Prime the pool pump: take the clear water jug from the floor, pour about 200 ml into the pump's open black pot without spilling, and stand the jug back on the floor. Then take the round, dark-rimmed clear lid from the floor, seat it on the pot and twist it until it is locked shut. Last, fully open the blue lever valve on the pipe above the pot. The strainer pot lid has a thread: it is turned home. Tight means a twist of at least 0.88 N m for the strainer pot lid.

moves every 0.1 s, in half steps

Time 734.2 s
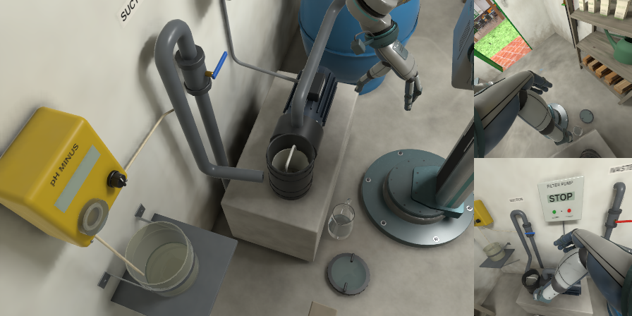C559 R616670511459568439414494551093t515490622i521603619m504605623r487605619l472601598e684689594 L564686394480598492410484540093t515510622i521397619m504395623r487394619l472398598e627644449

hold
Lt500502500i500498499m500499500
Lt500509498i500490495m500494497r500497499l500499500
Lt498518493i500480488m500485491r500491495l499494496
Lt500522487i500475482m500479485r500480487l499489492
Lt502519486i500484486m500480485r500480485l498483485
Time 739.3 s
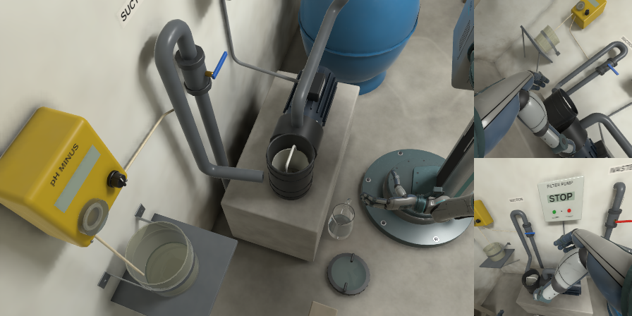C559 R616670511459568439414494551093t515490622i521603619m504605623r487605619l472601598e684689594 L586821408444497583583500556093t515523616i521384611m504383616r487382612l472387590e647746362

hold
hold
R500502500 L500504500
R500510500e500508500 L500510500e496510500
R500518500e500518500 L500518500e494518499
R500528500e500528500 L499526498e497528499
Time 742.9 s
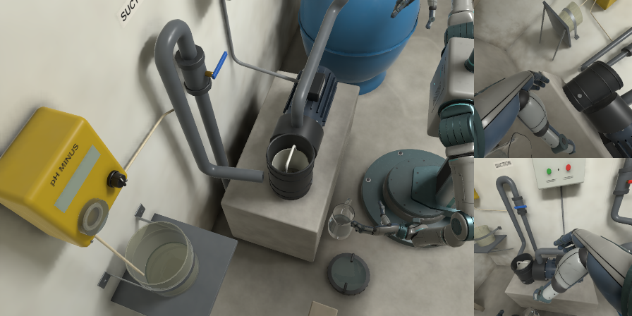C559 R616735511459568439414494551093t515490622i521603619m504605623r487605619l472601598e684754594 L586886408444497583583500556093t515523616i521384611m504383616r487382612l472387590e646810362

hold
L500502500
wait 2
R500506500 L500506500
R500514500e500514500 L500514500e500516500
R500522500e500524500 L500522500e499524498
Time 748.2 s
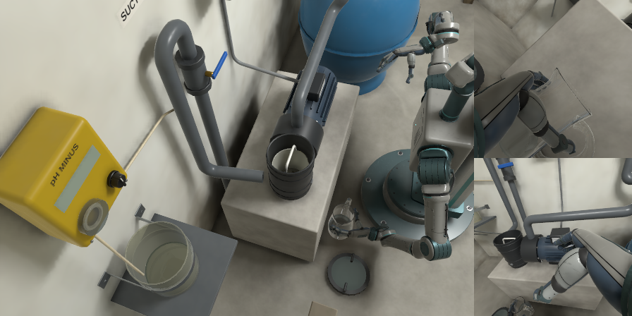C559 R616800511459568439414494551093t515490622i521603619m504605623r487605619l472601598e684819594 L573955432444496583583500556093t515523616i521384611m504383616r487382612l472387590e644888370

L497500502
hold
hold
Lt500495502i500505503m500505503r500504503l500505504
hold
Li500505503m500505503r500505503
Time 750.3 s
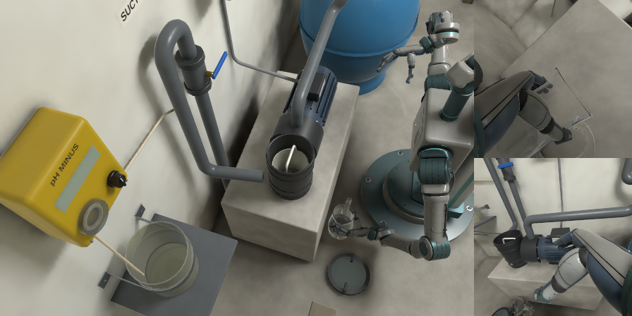C559 R616800511459568439414494551093t515490622i521603619m504605623r487605619l472601598e684819594 L573955432444496583583500556093t515507622i521397619m504399623r487390616l472393595e644887370

Lt501464500l500504503
Lm500512501r500499500l500505503
Li499517504
hold
Lt501463500r500501501l500499500
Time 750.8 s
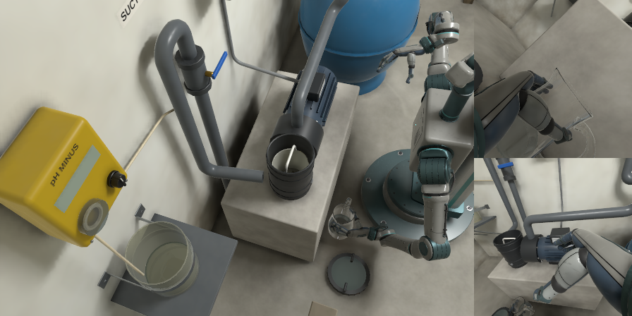C559 R616800511459568439414494551093t515490622i521603619m504605623r487605619l472601598e684819594 L573955432444497583583500556093t515508622i521397619m504400623r487390616l472397597e644887370

hold
Lr500502501
Lr500503501l500502502
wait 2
L503490501
L504476500i499516504r500510503l500503502
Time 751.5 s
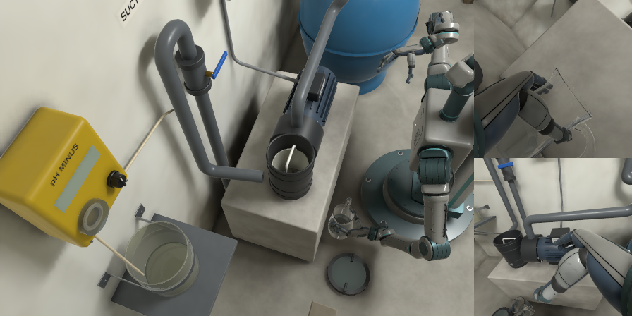C559 R616800511459568439414494551093t515490622i521603619m504605623r487605619l472601598e684819594 L573955432445497583583499555093t513508622i521398619m504400623r487393618l472396597e644887370

L506456499
L505438497t508463500i501514503r500508502
L508430497501502502500t511462501r500506502l500503502
L506422494501504502500
L505416490501510502500t511462500i502512503l500502501e463424464
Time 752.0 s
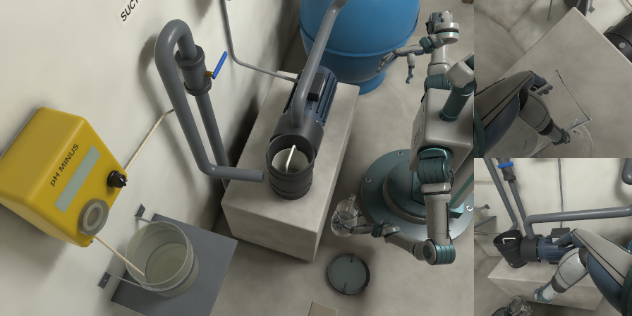C559 R615800511459568439414494551093t515490622i521603619m504605623r487605619l472601598e684819594 L576940431446497584584500554093t511509622i519399620m503401623r487396619l471396597e642874362

L502412485501516502500e439408467
L497418480501526502500m501509500r500504501e422398478
L493418478501534502500
L493422478503538501500
L492426479503538501500
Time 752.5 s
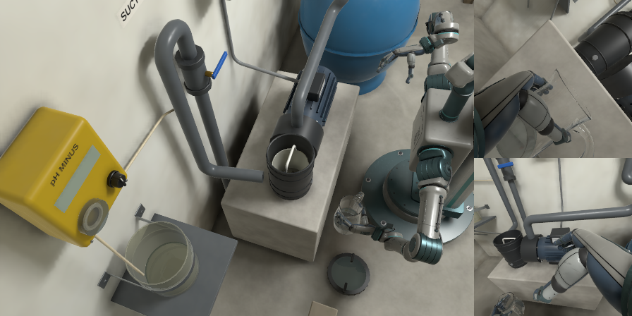C559 R615800511459568439414494551093t515490622i521603619m504605623r487605619l472601598e684819594 L576919426469497595595500531093t513509622i520399620m504401623r487396619l471396597e619845358

L489426479503538501500e420398538
L490424476502538499500t510461500m500509501l499501501e447412540
L491424478502538499500e463418539
L490420480502538499500e470422542
L489416486502536496500
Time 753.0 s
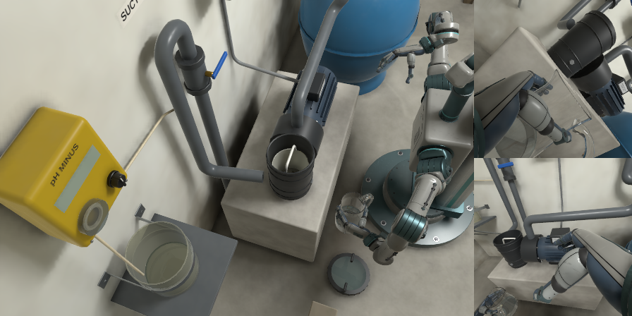C559 R615800511459568439414494551093t515490622i521603619m504605623r487605619l472601598e684819594 L575899420505497600600499495093t513509622i520399620m503401623r487396619l471396597e604820369

L488410489503536493500
L489404490504536491500t511460500r499504501
L488398496501534487500
L488392503502532485500e511426552
L488388507503530482500e504430566
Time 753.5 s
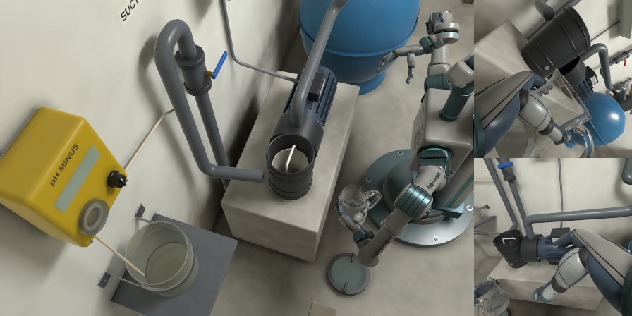C559 R615800511459568439414494551093t515490622i521603619m504605623r487605619l472601598e684819594 L574873418537494593592491462093t513509622i520399620m503401623r486396619l471396597e605798382

L490392514502526480500e510438565
L490392518501522478500e523442559
L488392522501518476500e530448552
L486396523500516474500e536458539
L483400525501514471500e538466530
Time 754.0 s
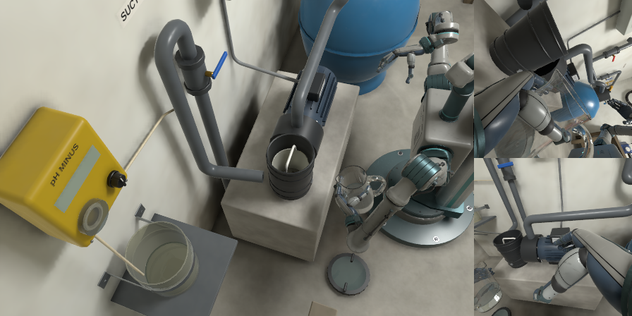C559 R615800511459568439414494551093t515490622i521603619m504605623r487605619l472601598e684819594 L571844423554485583579474444093t512509622i520399620m503401623r486396619l471396597e612783397

L478406525500512469500t513459500i501512503r500505501l500501501e535472523
L472410527499510468500e534480512
L469414529498506466500e524484516
L464422530497504464500e512488523
L460432530496502463500t514460499i501512503m501511500r499506502l499502501e504492521
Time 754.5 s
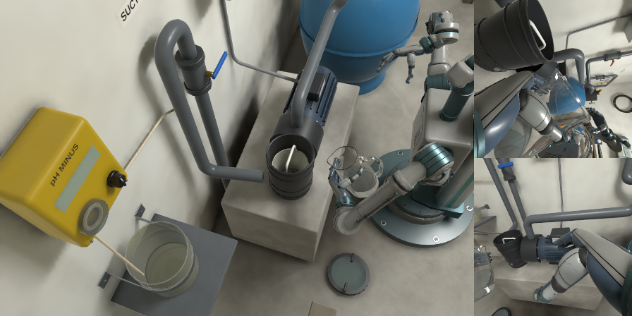C559 R615800511459568439414494551093t515490622i521603619m504605623r487605619l472601598e684819594 L563821430556471578563454438093t512508622i520399620m503400623r486396618l471395596e619777403

L457442529496500463500e501496513
L459450528494498464500
L457456529494496464500
L457456529494496464500
L458458527495496465500t515461499l498502502
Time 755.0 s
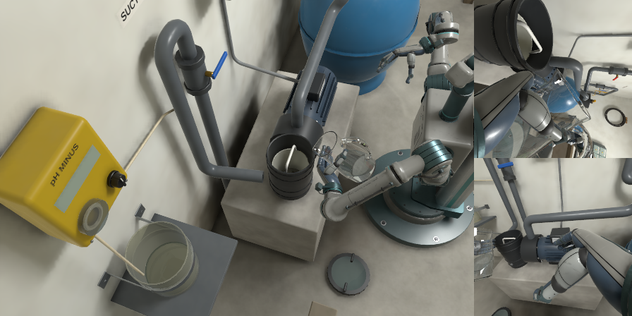C559 R615800511459568439414494551093t515490622i521603619m504605623r487605619l472601598e684819594 L551808438545460580547435441093t512507622i520398619m503400623r486395618l471395596e618777405

L463460523494496468500e491500508
L474470519496496474500
L485480514497498480500
L494488506
hold
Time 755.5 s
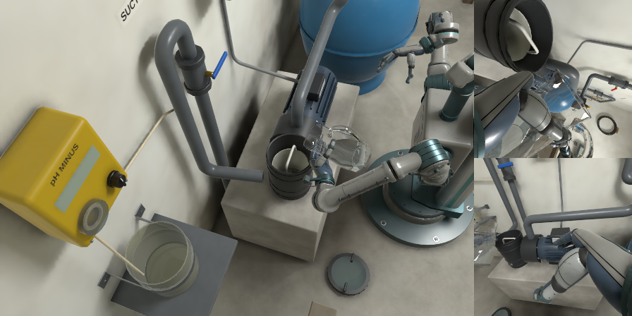C559 R615800511459568439414494551093t515490622i521603619m504605623r487605619l472601598e684819594 L544802442537455582537426443093t514507623i521397619m503400623r486395618l471394596e616777406

L501494502
L501494502497498492500
hold
L504494502499500491500
hold
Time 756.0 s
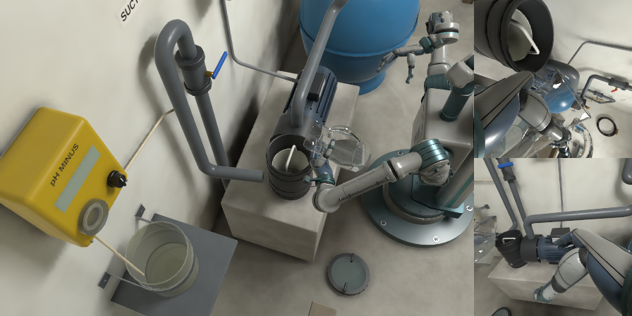C559 R615800511459568439414494551093t515490622i521603619m504605623r487605619l472601598e684819594 L544802442535455582536426444093t514507623i521397619m503400623r486395618l471394596e617777406

L502494503497500492500
hold
L501494502497500492500
L501494502498500485500
L502494503496500479500
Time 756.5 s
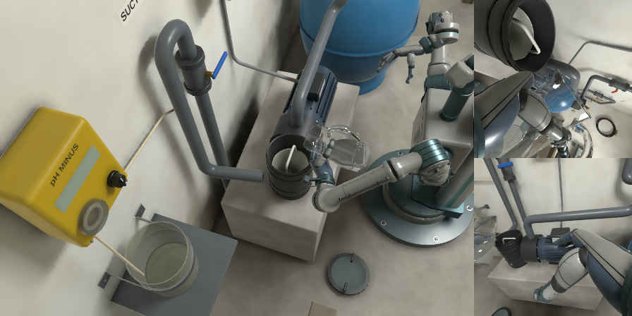C559 R615800511459568439414494551093t515490622i521603619m504605623r487605619l472601598e684819594 L544802442534454582533424444093t514507623i521397619m503400623r486395618l471394596e617777406

L502492503497500476500
L500494504497498476500
L499494503497498476500t515462499i500512503m500513501r499508502l497503502
L499494503497498476500
L499494503497498476500e499500503
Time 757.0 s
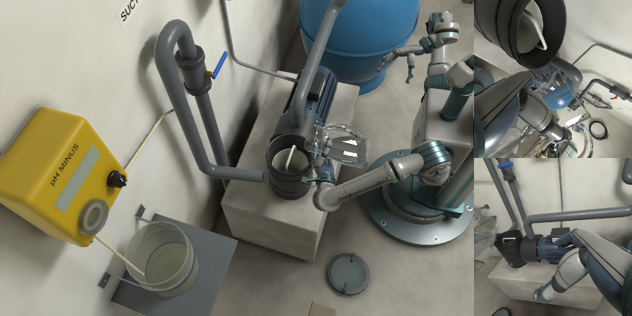C559 R615800511459568439414494551093t515490622i521603619m504605623r487605619l472601598e684819594 L543802442525451584521418446093t515507623i521397619m503399623r487395618l471395596e618777405

L498494504495500477500
L499494506495500477500t512462499r499508502l498502501
L498494504497498476500
L498492504496498479500
L498490504498500482500t511462499r499509502l499501500
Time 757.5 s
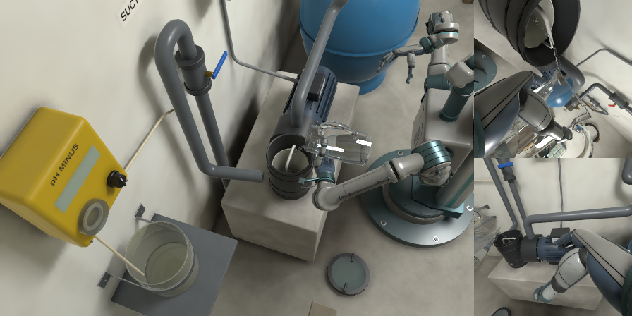C559 R615800511459568439414494551093t515490622i521603619m504605623r487605619l472601598e684819594 L541802443517450585508415449093t516507623i521397619m503399623r487395618l470395596e618777405

L498490504497500483500
L498490501497500483500t510463499
L499490503498500485500
L499490503497500488500
Lt509463499i499512503r499510503l500501501
